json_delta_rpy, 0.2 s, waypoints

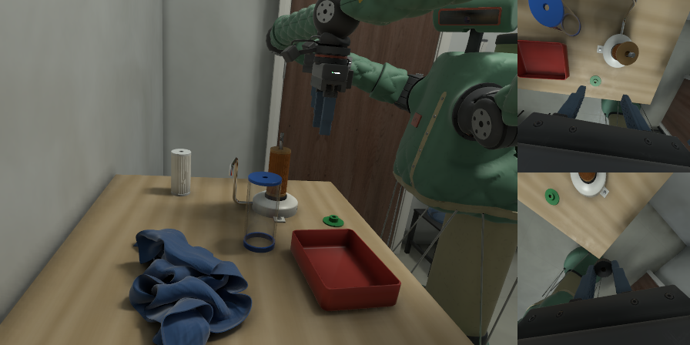R 517 158 226, 1 0 -100, 84 -55 1, 29. L 558 362 208, 0 0 -100, -1 -100 0, 64. Base. Camera 728 1070 339, -7 -94 -32, -100 4 8

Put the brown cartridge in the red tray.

{"right": {"position": {"x": 0.0, "y": 0.1, "z": 0.0}, "grip": 0.01}, "left": {"position": {"x": 45.1, "y": -20.0, "z": 2.0}, "rotation": {"roll": 0.0, "pitch": -0.1, "yaw": 0.0}}}
